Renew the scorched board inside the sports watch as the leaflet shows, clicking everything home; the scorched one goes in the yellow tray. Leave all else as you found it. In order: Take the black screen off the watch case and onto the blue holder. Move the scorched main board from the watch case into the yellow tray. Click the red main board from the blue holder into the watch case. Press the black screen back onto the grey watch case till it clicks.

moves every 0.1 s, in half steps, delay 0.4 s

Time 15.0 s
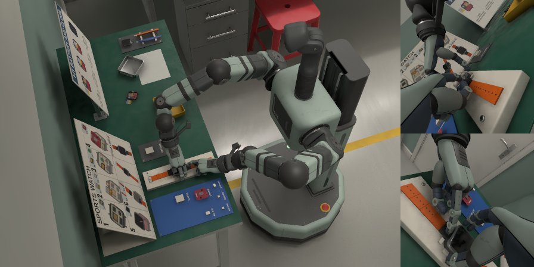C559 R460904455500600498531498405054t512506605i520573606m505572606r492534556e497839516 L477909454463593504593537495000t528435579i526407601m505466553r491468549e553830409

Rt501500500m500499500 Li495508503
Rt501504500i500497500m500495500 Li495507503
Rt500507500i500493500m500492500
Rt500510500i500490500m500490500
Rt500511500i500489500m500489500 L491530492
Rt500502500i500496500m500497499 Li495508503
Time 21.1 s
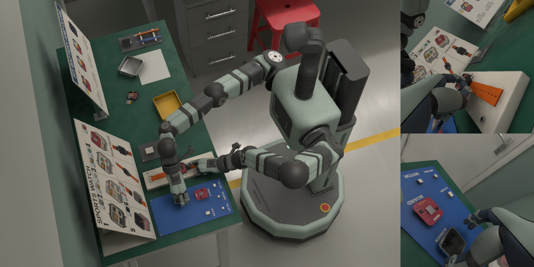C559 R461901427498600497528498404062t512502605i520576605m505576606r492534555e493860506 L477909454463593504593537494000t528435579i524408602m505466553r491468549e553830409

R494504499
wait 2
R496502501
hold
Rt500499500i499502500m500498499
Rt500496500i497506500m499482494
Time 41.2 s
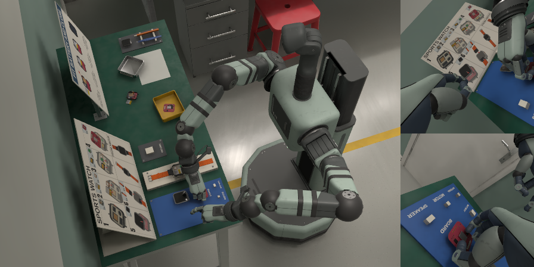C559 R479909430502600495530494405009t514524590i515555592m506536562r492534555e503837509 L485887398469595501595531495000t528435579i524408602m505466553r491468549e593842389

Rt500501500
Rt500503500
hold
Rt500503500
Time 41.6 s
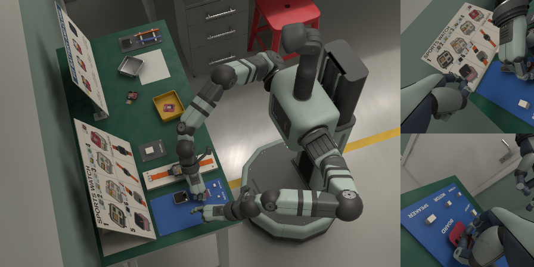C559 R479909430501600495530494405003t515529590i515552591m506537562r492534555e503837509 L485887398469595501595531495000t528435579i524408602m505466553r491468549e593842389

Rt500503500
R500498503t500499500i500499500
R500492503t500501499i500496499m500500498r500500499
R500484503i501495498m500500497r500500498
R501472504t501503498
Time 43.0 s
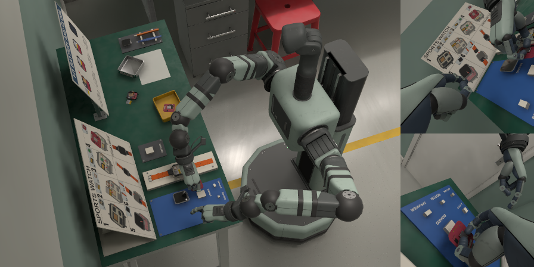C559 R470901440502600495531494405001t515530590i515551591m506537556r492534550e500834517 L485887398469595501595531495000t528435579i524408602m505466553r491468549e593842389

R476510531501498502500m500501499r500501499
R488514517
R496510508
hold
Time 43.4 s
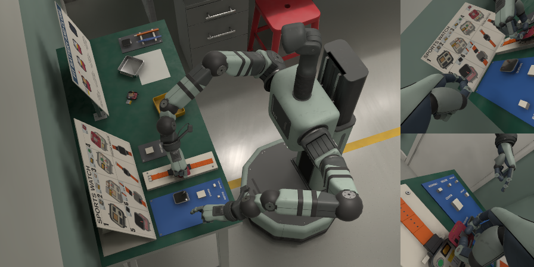C559 R459901452502600495531494405001t515530590i515551591m506537554r492534549e494835525 L485887398469595501595531495000t528435579i524408602m505466553r491468549e593842389

hold
hold
hold
R502504503501504502500
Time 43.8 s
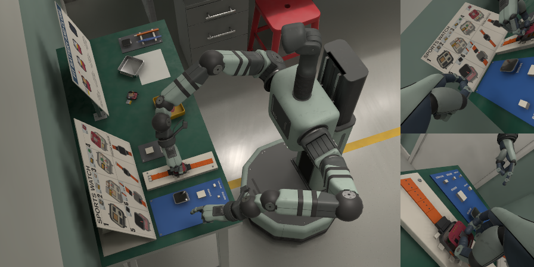C559 R457903454501600495532495405001t515530590i515551591m506538553r492535548e493836525 L485887398469595501595531495000t528435579i524408602m505466553r491468549e593842389

R502508503503508500500
R504510502504510499500
R504508502506508501500
R502506503
R501504502t500503498i500498499
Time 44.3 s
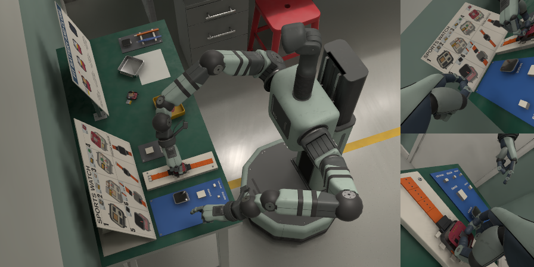C559 R458905454501600497528497404001t515530590i515551591m506538553r492535548e494835525 L485887398469595501595531495000t528435579i524408602m505466553r491468549e593842389

Rt500501500i500499500
R501502502t500499500i500501500
hold
R502498503t500498500i500502500
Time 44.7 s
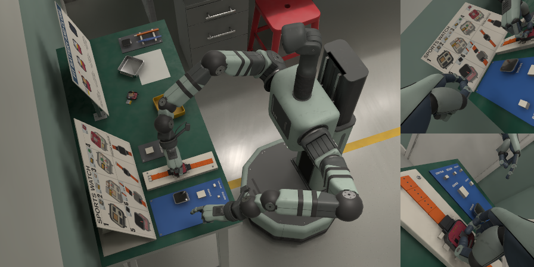C559 R458906454500600499526499403001t515531590i515551591m506538553r492535548e495835523 L485887398469595501595531495000t528435579i524408602m505466553r491468549e593842389

R502494503t500498500
R502488503t500501500i500499500m500499509r500498508
R501488502500496500500t500505500i500496500
R503490500501494502500r500499506
Ri500496500
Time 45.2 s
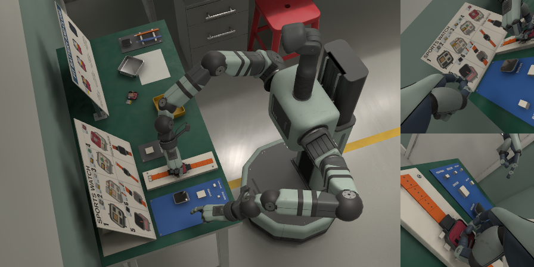C559 R458906454500600499526499403004t515529590i515553591m506538553r492535548e495835523 L485887398469595501595531495000t528435579i524408602m505466553r491468549e593842389

Rt500503500i501495500
hold
Rt500503500i501495500
R502500503t500502499i500497499
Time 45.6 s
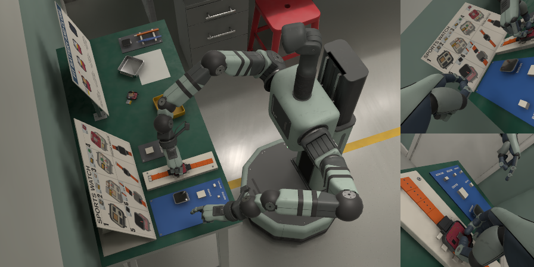C559 R458904454500600500528500404000t515533590i515549591m506536562r492533555e495835523 L485887398469595501595531495000t528435579i524408602m505466553r491468549e593842389

R502504503t502513491i502487491m500500498r500501499
R502510503502498499500t502511493i502490493m500500497r500500497
R502516503t501505497i501495497
R501520502t500501499i500499500m500500497r500500498
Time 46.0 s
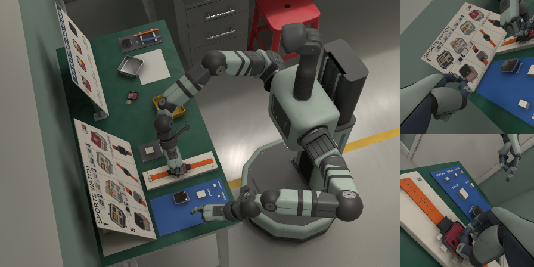C559 R458905454500600500528500404000t515535591i516545592m506537562r492534555e495834523 L485887398469595501595531495000t528435579i524408602m505466553r491468549e593842389

R501526502t501507496i501494497m500500497r500500498
R501532504t504519486i504483487r500500498
R501538504t506528475i506476477m500500497r500500498
R500542503t507530473i507475475r500500498
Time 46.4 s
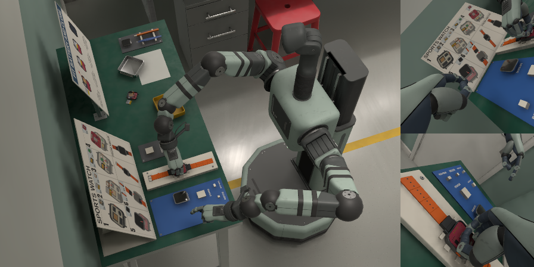C559 R458906454500600500529500404000t515535590i516543590m506537559r492534553e495836523 L485886398469595501595531495000t528435579i524408602m505466553r491468549e593842389

R500544503m500500498r500500498
R501546504m500500498r500501498
Rt507528474m500501498
R501542502r500501499
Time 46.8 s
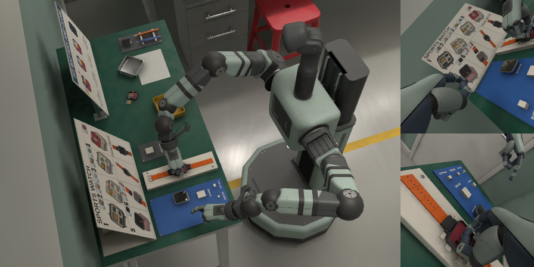C559 R458907454499600498529499404000t515535588i516543589m506537556r492534550e494836523 L485886399468595501595532495000t528435579i524408602m505466553r491468549e592842389

R501534502r500501499
R501522502
R501510502
R501498502t507527475r499501499
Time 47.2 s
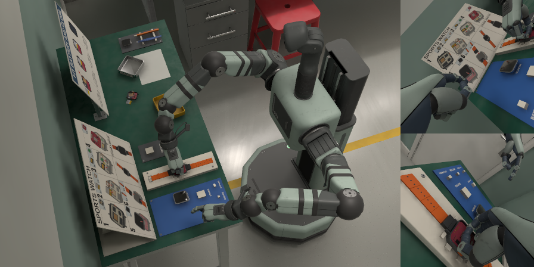C559 R458907454499600498529498404000t515537588i516545589m506537553r492535548e494837523 L485886399468595501595532495000t528435579i524408602m505466553r491468549e592842389

R502482499t505520483i505479484m500500502r500500501
R502466496t501501496i501495496m500499506r500499504
R503460488t500487502i499508501r500498508
R501466479t500485502i498511501m499500505
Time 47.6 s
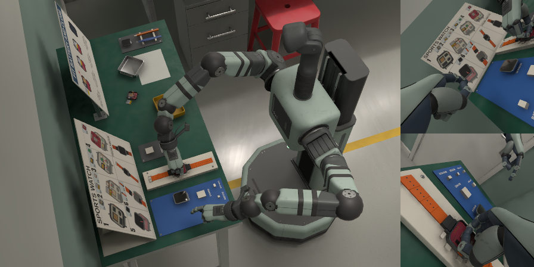C559 R458907454501600500529499404000t515538589i516545590m506538553r492536547e494836523 L485887398469595501595531495000t528435579i524408602m505466553r491468549e592842389

R501482484m499501503
R499496496t500494500i499505501m500500502
Rm500500502
hold
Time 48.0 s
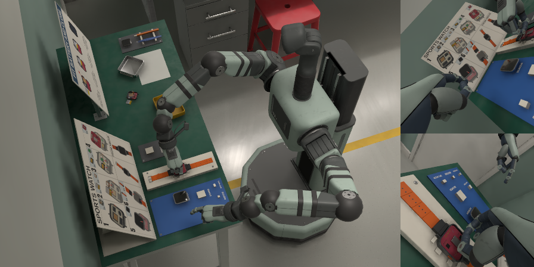C559 R458900452500600500529500404000t515533589i516548590m506537558r492534553e495836523 L485886398469595501595531495000t528435579i524408602m505466553r491468549e593842389

R502498503
Rm500500501
R504498492t500496500i500503500
R505498474498500501500t499493500i499507500
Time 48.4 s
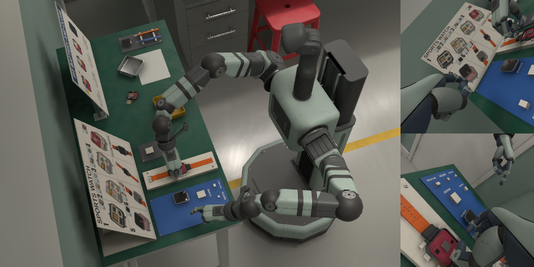C559 R458899450500600500529500404010t515524590i514555592m505537562r491534555e495836522 L485886398469595501595531495000t528435579i524408602m505466553r491468549e593842389

R507500450t499490500i499510499
R506506430497500500500t498489500i499511499
R508512426497498500500t499489503i499511503
R508518436t499492504
R508518451t500495503
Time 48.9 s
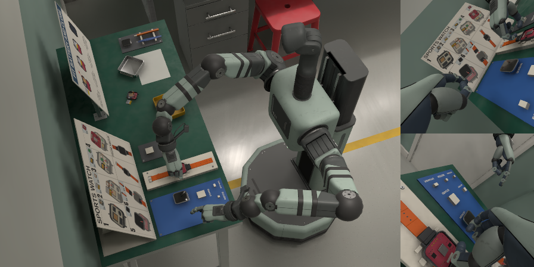C559 R458899446500600500529500404017t514519590i514560592m505537562r491534555e494839519 L485886398469595501595531495000t528435579i524408602m505466553r491468549e593842389

R506514468498500501500
R504508482
R504504495498500501500
hold
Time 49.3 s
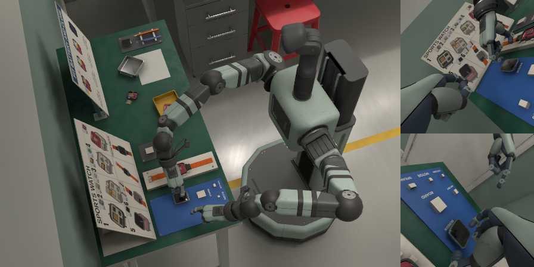C559 R460902430501600499530499405035t513507593i513572594m505537562r491534555e493853509 L485887398469595501595531495000t528435579i524408602m505466553r491468549e593842389

hold
hold
hold
hold
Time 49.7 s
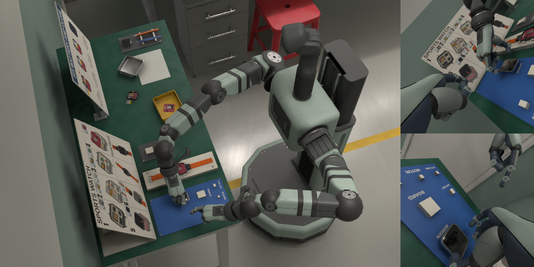C559 R460904426500600498530498405036t513506594i513572595m505537562r491534555e493856507 L485887398469595501595531495000t528435579i524408602m505466553r491468549e593842389

R502498506
hold
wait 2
R502514503
R504528505
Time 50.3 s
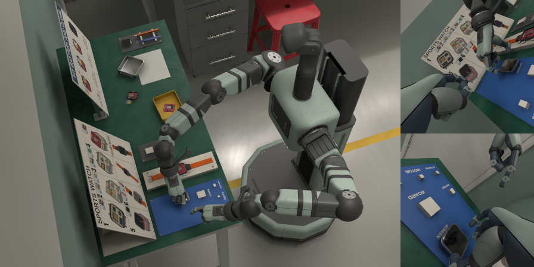C559 R460904427500600498530498405036t513506594i513572595m505537562r491534555e493856508 L485887398469595501595531495000t528435579i524408602m505466553r491468549e593842389

R504530505499502498500
R502522503t500501499i500498498
R502514503t500505497i500495497
Rt501508496i501492497
R502500503t501511497i501491498
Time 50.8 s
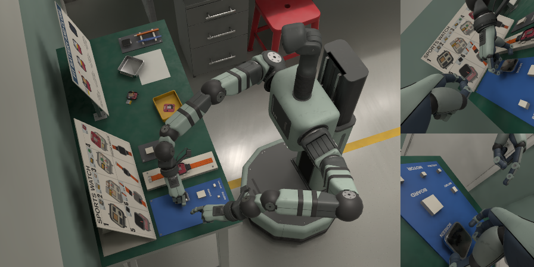C559 R460908427501600498529498404036t513506594i513572595m505537562r491534555e493856508 L485887398469595501595531495000t528435579i524408602m505466553r491468549e593842389

Rt500501499i500499499
Rt499502500i500497499m500500498r500500498
Rt500505499i501495498m500500497
Rr500500498
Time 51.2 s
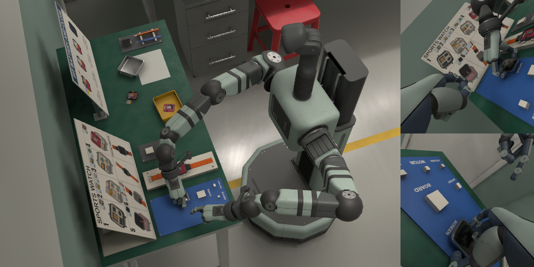C559 R460910427501600498529498404027t514512591i513567592m505537562r491534555e493857508 L485887398469595501595531495000t528435579i524408602m505466553r491468549e593842389

Rt501508499i501493499m500500497r500500498
Rt500507499r500500498
R502492503m500500497r500500498
R502484503r500500498
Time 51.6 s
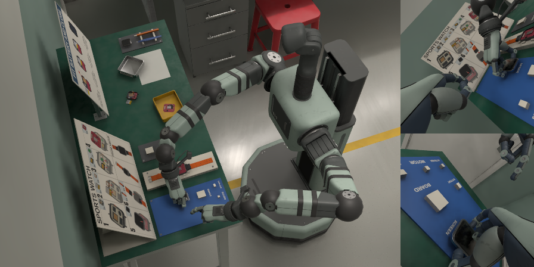C559 R460910427501600498529498404027t513512591i513567591m505537560r491534553e493857508 L485887398469595501595531495000t528435579i524408602m505466553r491468549e593842389

R501474504
R500466507m500500498r500501498
R502462519
R501464534501498502500
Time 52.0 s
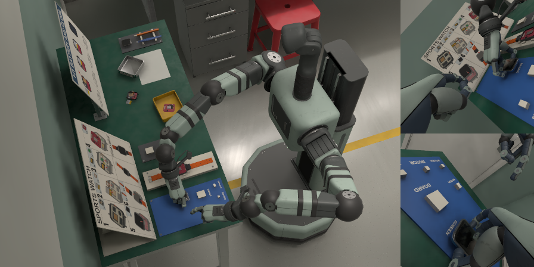C559 R460909427501600498529498404027t513513591i513566591m505537557r491534551e493857508 L485887398469595501595531495000t528435579i524408602m505466553r491468549e593842389

R500476556m500500498r500501498
R498490572500498500500
R496498581
R496500581
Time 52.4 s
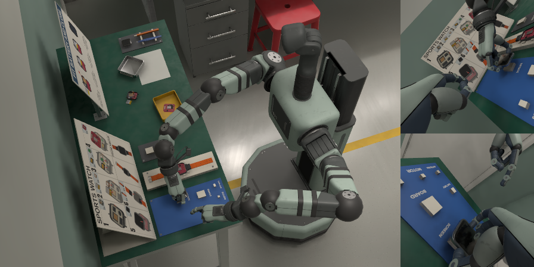C559 R460903429501600498529498404027t513513591i513566591m505537555r491535549e493851510 L485887398469595501595531495000t528435579i524408602m505466553r491468549e593842389

R498500572
R497504558500498500500
R498510537
R500516520 L501498502
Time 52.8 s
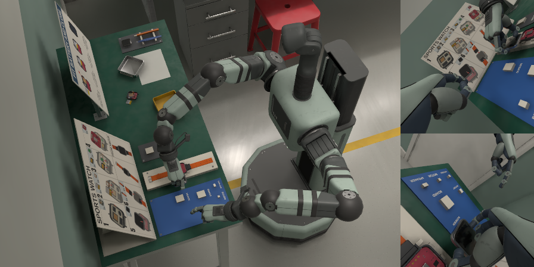C559 R459901444500600498530498405027t513513591i513566591m505537553r491536547e494838520 L485887398469595501595531495000t528435579i524408602m505466553r491468549e593842389

hold
hold
hold
hold
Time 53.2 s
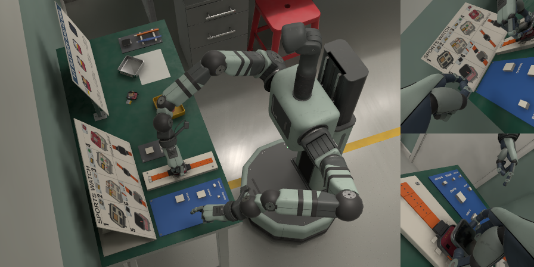C559 R458902454500600498531498405027t513513591i513566591m505537553r491536547e495835524 L485886398469595501595531495000t528435579i524408602m505466553r491468549e593842389

hold
R501500502
R500500500
hold
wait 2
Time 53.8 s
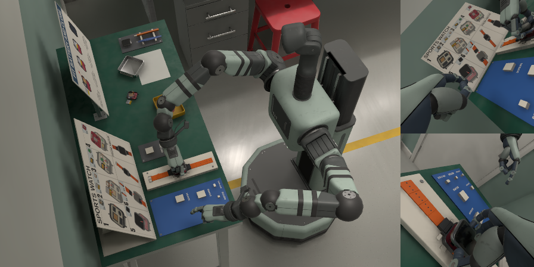C559 R458904455500600498531498405027t513513591i513566591m505537553r491536547e495835524 L485886398469595501595531495000t528435579i524408602m505466553r491468549e593842389

R502502503498502504500
R504506505496506508500
R504508505496506508500t502507499m500501499
R502508503498504507500
R500508503498504504500
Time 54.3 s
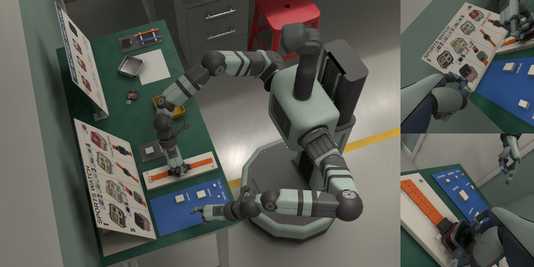C559 R458904454498600497530498405027t513513591i513566591m505537553r491536547e495834523 L485886398469595501595531495000t528435579i524408602m505466553r491468549e593842389

R500506503498502501500t500505500i500494499
Rt499502500i500498500
R502500503t499500500i500501500
Rt499499500
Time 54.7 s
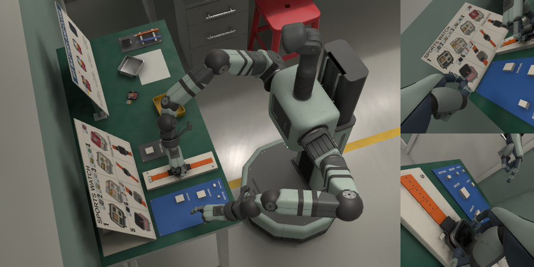C559 R458906455494600496527498404027t514513591i513566591m505538552r491536547e498832522 L485886398469595501595531495000t528435579i524408602m505466553r491468549e593842389

Rt499499500i500501500
R501494502t499499500
R501488502t500497501i500503501
R501484502t500496502i500504502
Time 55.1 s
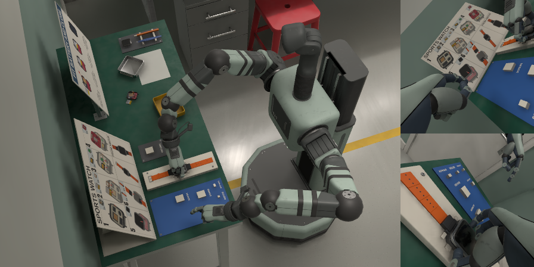C559 R458907455494600496527498404029t513512591i513568592m505538552r491536547e498832522 L485886398469595501595531495000t528435579i524408602m505466553r491468549e593842389

R502484503t500503499i500498499m500499510r500498508
R501488502502498496500t501508499i501493499
R500494503505496494500t501511498i501489499m500499508
R500496503505494494500t501510499i501490500m500500503
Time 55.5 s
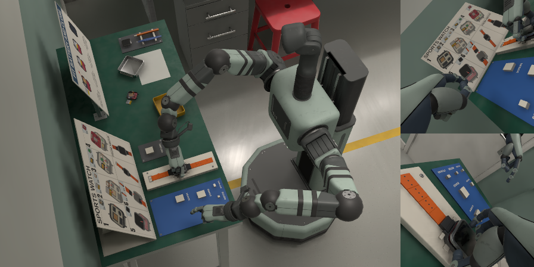C559 R458904455494600496527498404034t513508592i513571593m505538553r491536547e499831523 L485886398469595501595531495000t528435579i524408602m505466553r491468549e593842389

R500496503504494492500t500500499i500499499
Rt500502499i500498499m500500498r500500499
R500500503502500499500t500496500i501497500m500500501r500500501
Rt500501500i500496500m500500501
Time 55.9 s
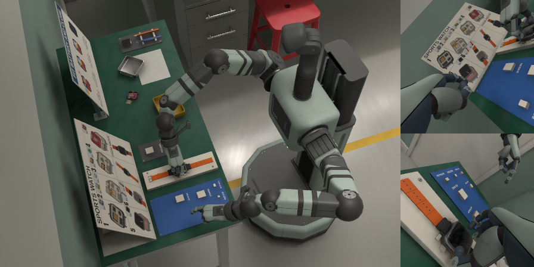C559 R458903455498600499530499404018t514518591i514561592m505537562r491534555e496833523 L485886398469595501595531495000t528435579i524408602m505466553r491468549e593842389

Rt500503500m500500501r500500501
Ri500499500
R502500503i501496499r500500499
R502506503t500499500i500500501
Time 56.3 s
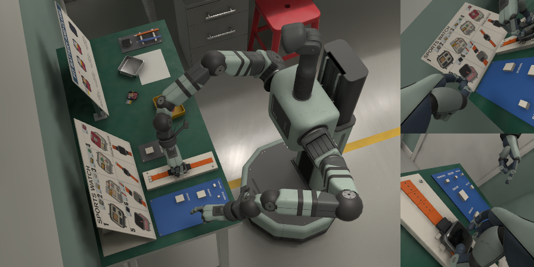C559 R458903455500600500531500405017t514518590i514558591m505536562r491534556e495835523 L485886398469595501595531495000t528435579i524408602m505466553r491468549e593842389

R502510503t500501500i500499500
R502516503i500501500
R502520503i500501500
R502524503
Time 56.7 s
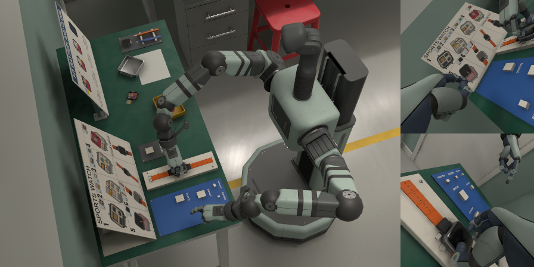C559 R458903455500600500531500405012t514521590i515555591m505537562r491534555e495835523 L485886398469595501595531495000t528435579i524408602m505466553r491468549e593842389

R502530503t501500501
R502534503
R502536503i499501503
R502538503
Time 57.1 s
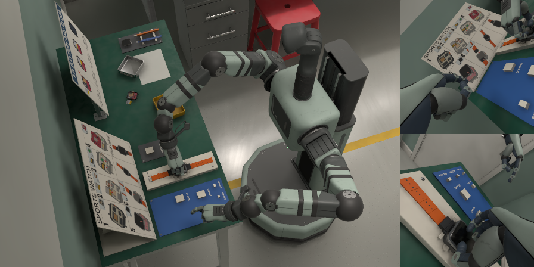C559 R458905455499600499531499405012t514522589i515556590m505537562r491534555e495835523 L485886398469595501595531495000t528435579i524408602m505466553r491468549e593842389

R502540503t501499503i499501504
hold
R502536503t502499504i499501505
R502528503
